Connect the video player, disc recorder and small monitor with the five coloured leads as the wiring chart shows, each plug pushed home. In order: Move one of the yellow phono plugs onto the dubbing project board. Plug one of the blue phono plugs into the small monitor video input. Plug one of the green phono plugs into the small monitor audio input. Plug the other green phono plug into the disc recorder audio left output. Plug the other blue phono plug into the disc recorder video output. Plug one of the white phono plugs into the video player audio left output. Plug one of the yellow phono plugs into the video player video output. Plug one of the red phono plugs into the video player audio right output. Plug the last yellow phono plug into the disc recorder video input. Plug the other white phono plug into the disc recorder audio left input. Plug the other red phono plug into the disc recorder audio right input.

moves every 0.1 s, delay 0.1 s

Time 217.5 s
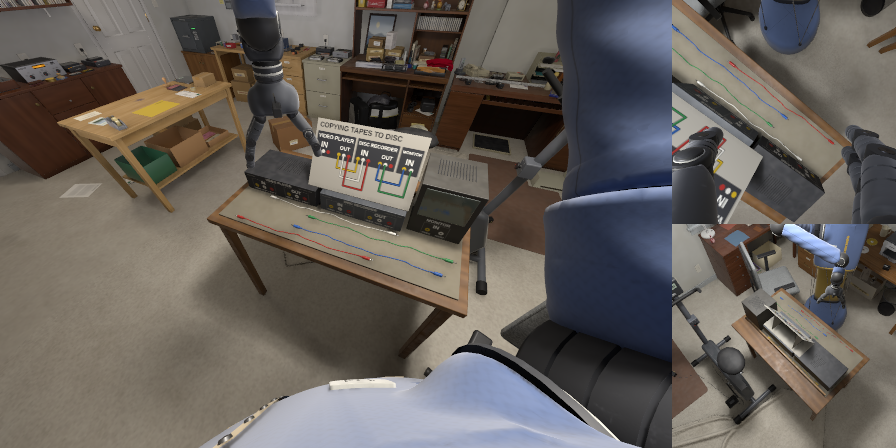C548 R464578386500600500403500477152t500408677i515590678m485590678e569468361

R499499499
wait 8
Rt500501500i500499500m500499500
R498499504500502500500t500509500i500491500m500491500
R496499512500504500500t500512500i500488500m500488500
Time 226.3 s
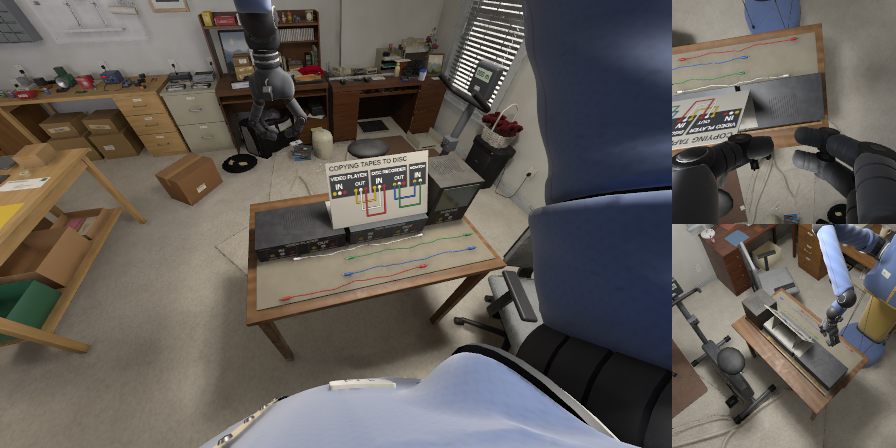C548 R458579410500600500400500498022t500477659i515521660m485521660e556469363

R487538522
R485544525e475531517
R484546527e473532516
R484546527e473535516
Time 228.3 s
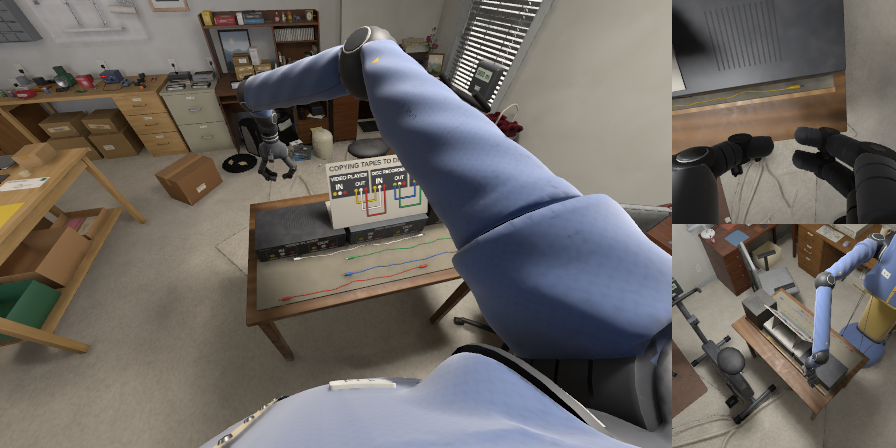C548 R437647451500600500400500498022t500477659i515521660m485521660e516527380

Rt500485507i500520512m500520512
Rt500479516i500519516m500519516
Rt500473516i500524514m500524514
Rt500471509i500524506m500524506
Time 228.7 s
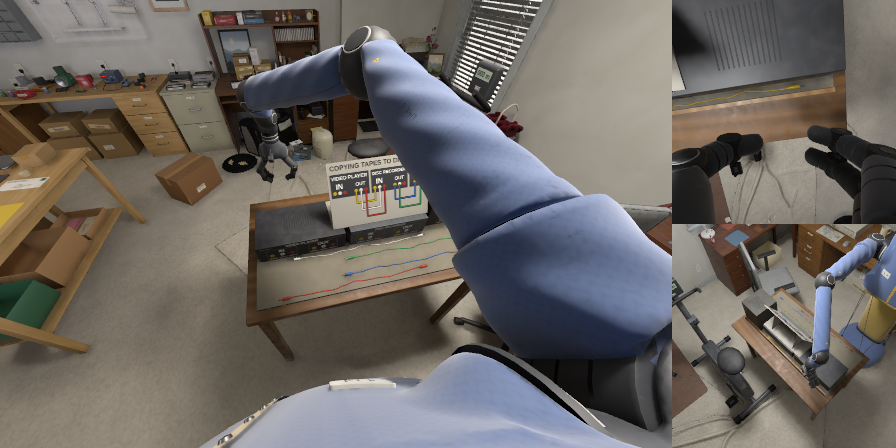C548 R437647451500600500400500498059t500460667i515541671m485541671e516527380

Rt500472503i500524502m500524502
Rt500474500i500527501m500527501
Rt500480500i500522501m500522501
Rt500488500i500513501m500513501
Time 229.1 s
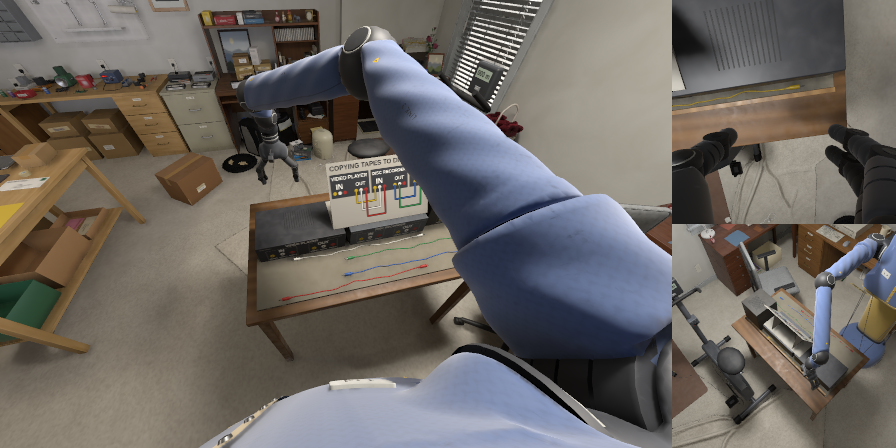C548 R437647451500600500400500498127t500423677i515572678m485572678e516527380

Ri500510499m500510499 B500501500
Rt500495499i500506499m500506499 B503508500
Rt500497499 B508521500
B513534500
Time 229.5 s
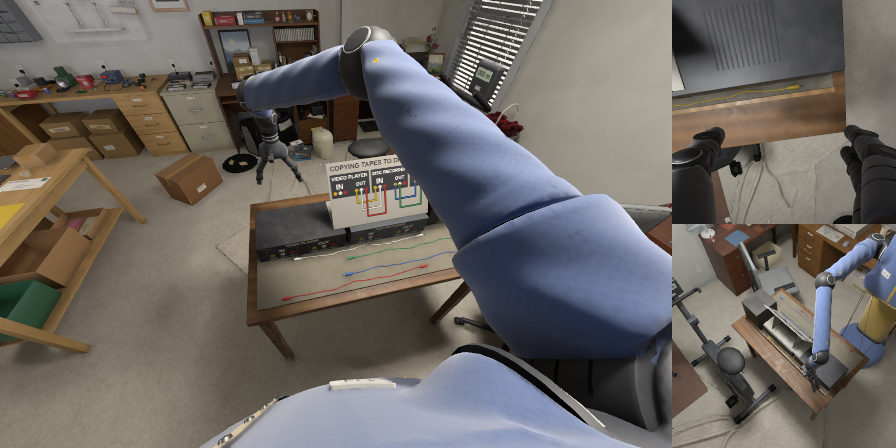C548 R436647451500600500400500498152t500410677i515590678m485590678e515527380

B517542500
B517542500
B514537500
B510526500
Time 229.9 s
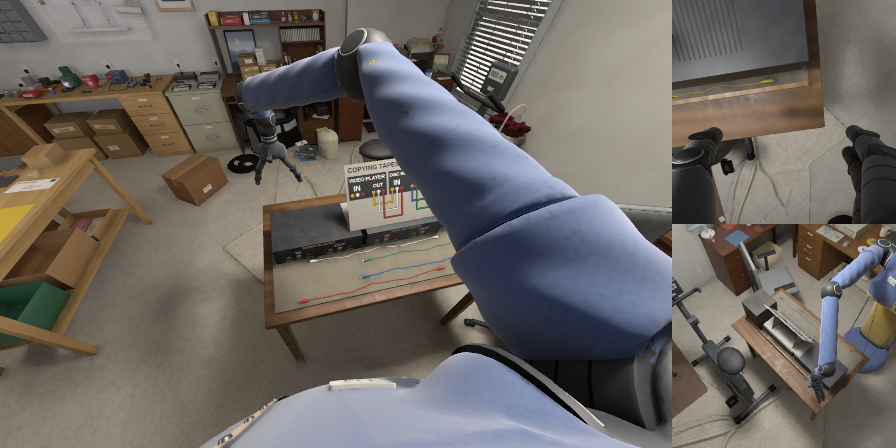C548 R436648451500600500400500498152t500408676i515591678m485591678e515527379

hold
hold
hold
hold
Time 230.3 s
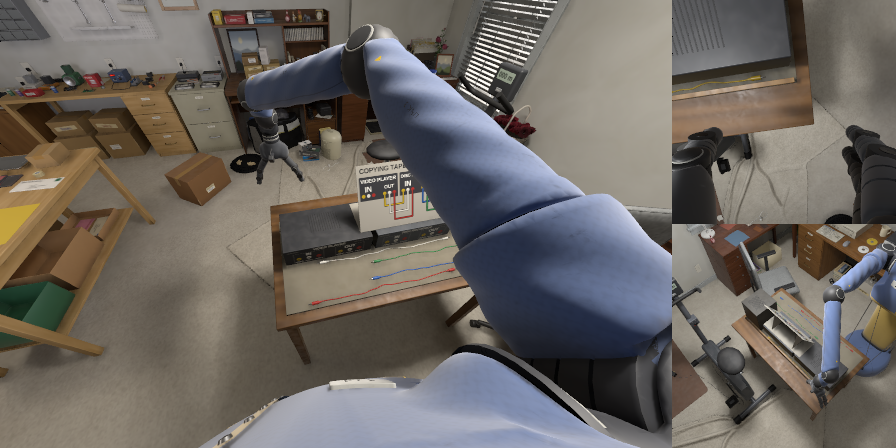C548 R438647451500600500400500498152t500408676i515591678m485591678e518526380

hold
hold
hold
hold
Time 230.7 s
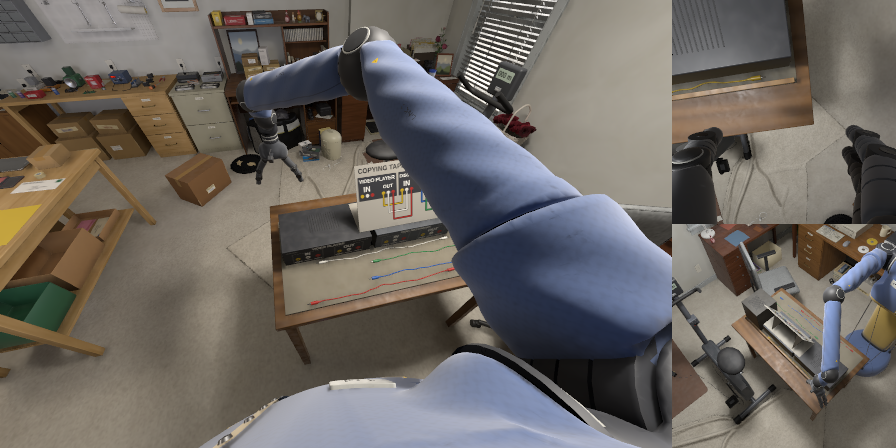C548 R437647451500600500400500498152t500408676i515591678m485591678e516527380

hold
hold
R501500499500496500500
R504503499500490499500
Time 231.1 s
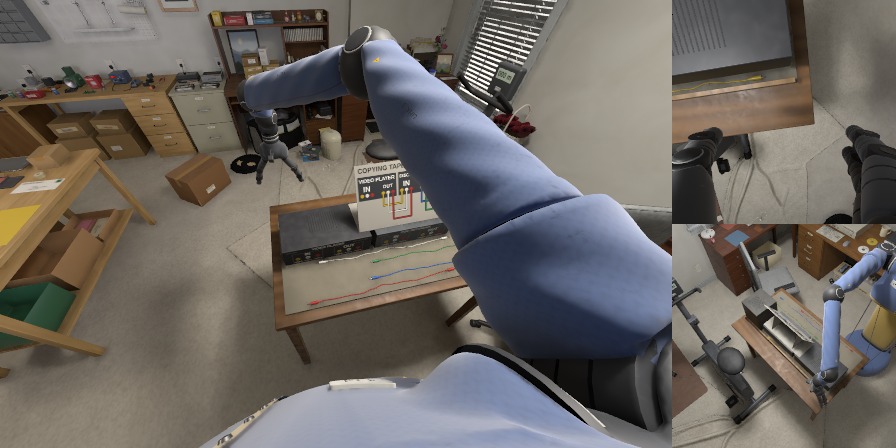C548 R437647451500600500400500498152t500408676i515591678m485591678e516527380

R509505500500483498500
R513507501501477498500e502509502
R515508501501473498500e506509503
R516510500501472498500e505509503
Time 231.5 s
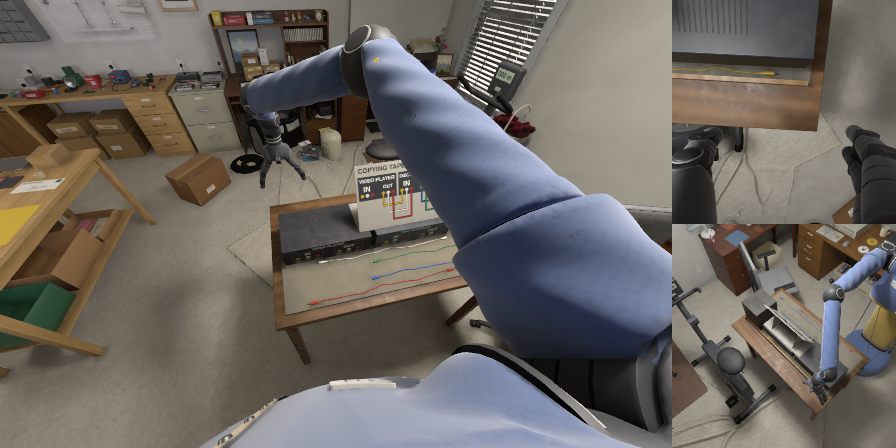C548 R441650452502600501404502473152t500408676i515591678m485591678e518527380

R515510501501472498500e509513504
R515510500501472498500e510511504
R515509500502472498500e509505503
R516509501502472498500e514508504
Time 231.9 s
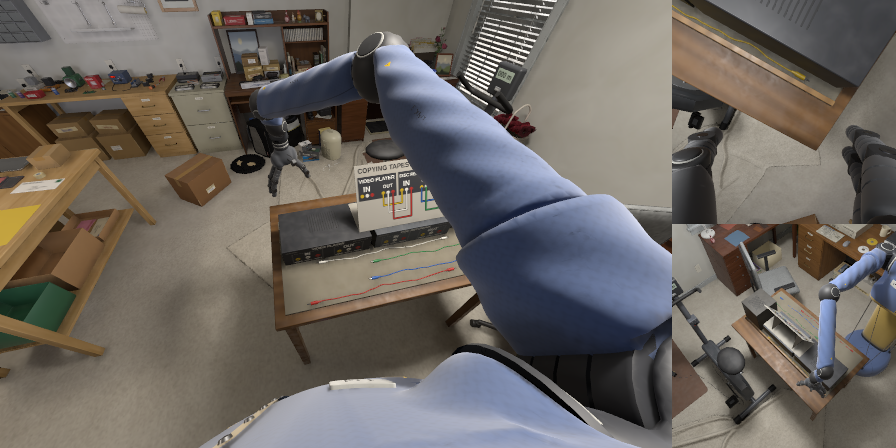C548 R448655453504600503425505434152t500408676i515591678m485591678e523529382

R516509501502472499500e516509505
R516510501502472499500e519510505
R516509501502472499500e518508504
R516510500502472499500e517504503
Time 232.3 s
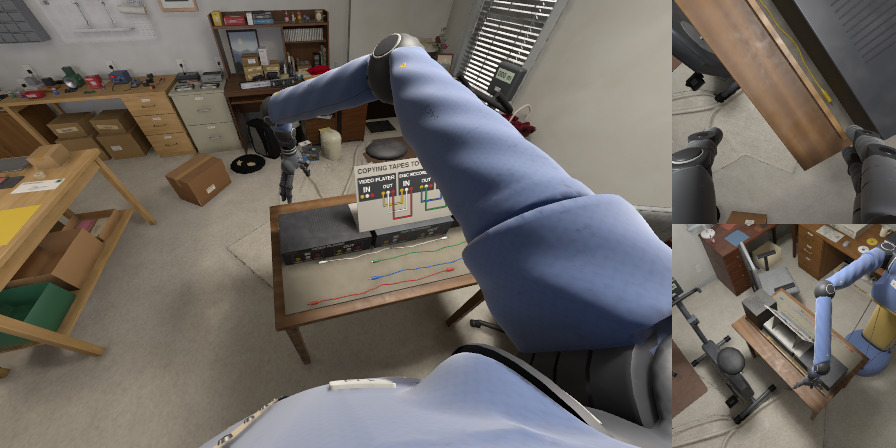C548 R455660454504600508460509409152t500408676i515591678m485591678e532530384

R514511500502473500500e518509504
R512514500502475500500e518513504
R509520498503478500500e512513503
R505523497503482501500e508512502
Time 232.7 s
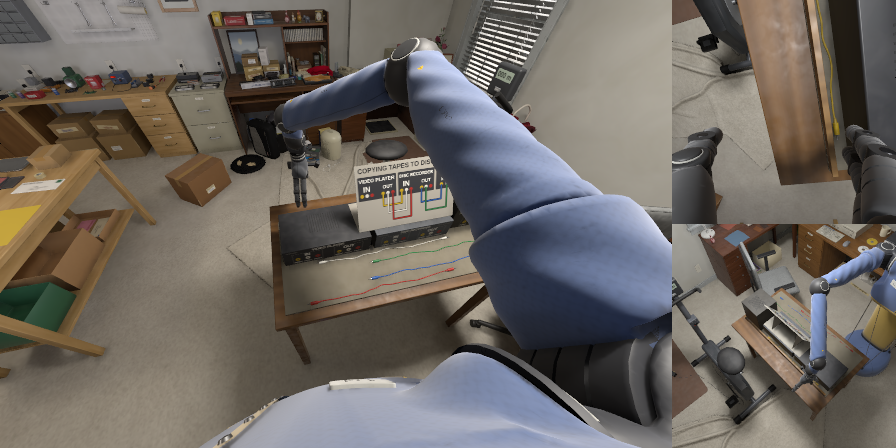C548 R461666455500599512501512401152t500408676i515591678m485591678e541532385

R501519496502488501500
R500512497502492501500
R500504498
hold
